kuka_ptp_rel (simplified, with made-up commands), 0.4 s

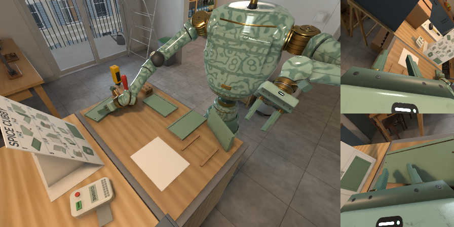R joints 51 38 -58 47 16 -70 -44, 599 -579 48, 40 -77 -50, -92 -30 -27, 50. L joints 87 59 -79 127 67 -76 -73, 536 198 325, 77 -21 -61, 1 -94 34, 50. Torso joints 365. Base. Camera 992 167 704, -61 -40 -68, -55 84 -1

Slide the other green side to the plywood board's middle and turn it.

R: PTP_REL {A1 0.52, A2 -5.11, A3 -0.90, A4 3.64, A5 1.53, A6 -10.33, A7 5.17}
R: GRIP(50.4)
L: PTP_REL {A1 -0.08, A2 0.03, A3 -0.03, A4 -0.01, A5 -0.11, A6 0.10, A7 -0.03}
